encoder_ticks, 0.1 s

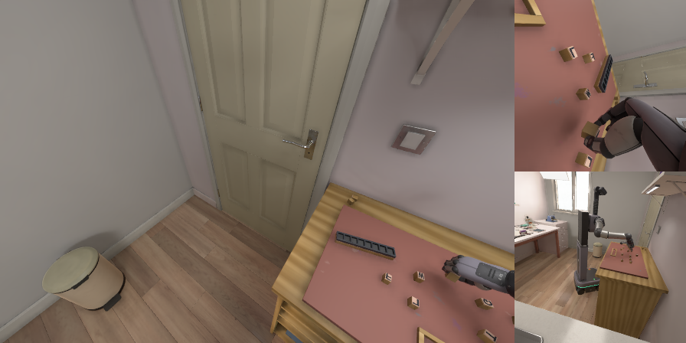R joints 110 122 73 97 -69 -59 -87, 325 -528 921, 32 -29 -90, 69 72 0, 8, tips 12 24 104, 13 53 105, 6 37 60, -8 34 53. Torso joints 759. Base. Head 0 40. Camera 134 -3 1442, 77 0 -64, 0 -100 0
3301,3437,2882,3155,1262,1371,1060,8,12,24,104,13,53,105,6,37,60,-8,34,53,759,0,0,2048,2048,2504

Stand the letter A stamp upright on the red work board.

3334,3476,2846,3155,1289,1379,916,0,13,29,103,13,48,104,6,37,57,-8,34,51,759,0,0,2048,2049,2504
